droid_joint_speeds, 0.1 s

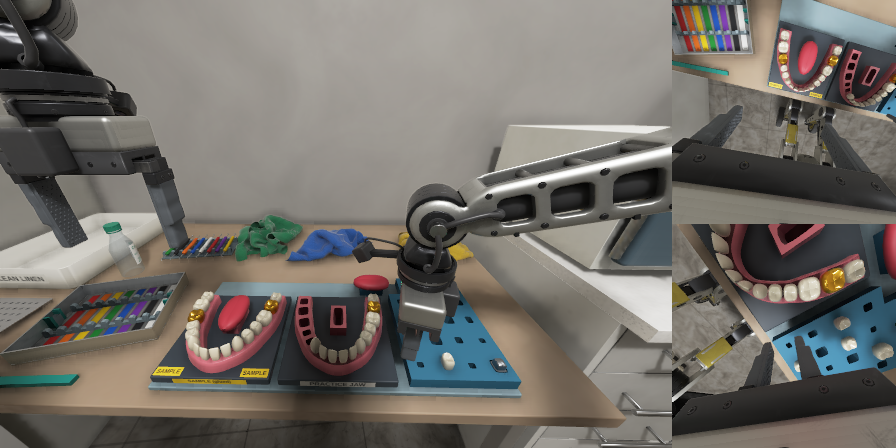R joints 126 31 -121 117 -66 69 -1, 366 -109 84, 0 0 -100, 96 -29 0, 30. L joints 139 54 -103 106 -55 108 -126, 353 244 273, 0 0 -100, 0 -100 0, 110. Torso joints 227. Base. Camera 132 1 394, 90 1 -43, 1 -100 0

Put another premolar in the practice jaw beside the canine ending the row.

[0.00, 0.57, -0.20, 0.22, -0.26, 0.07, -0.97, 0.72, -0.01, 0.01, -0.01, 0.02, -0.01, -0.02, 0.00, 0.00, 0.007, 0.000, 0.000, 0.00]
